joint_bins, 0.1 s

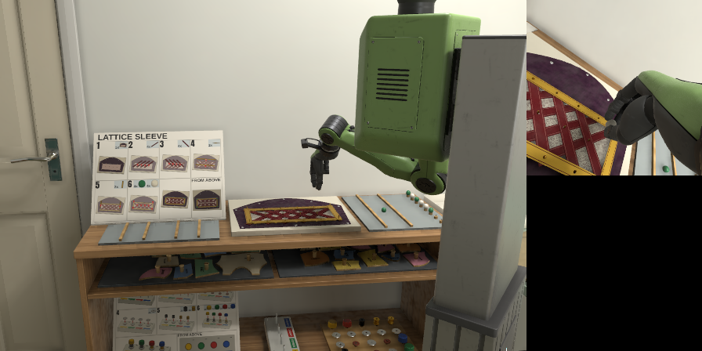R joints 0 31 118 -92 53, 453 -361 123, 2 -3 -100, 69 -72 4, 8, tips 15 35 125, 24 57 125, 6 59 126, -10 41 61. Torso joints 811. Base. Camera -272 849 548, 59 -76 -27, -79 -61 0

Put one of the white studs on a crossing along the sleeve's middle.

128 128 128 128 128 0 128 128 128 128 128 128 128 128 128 128 128 128 121 128 128 128
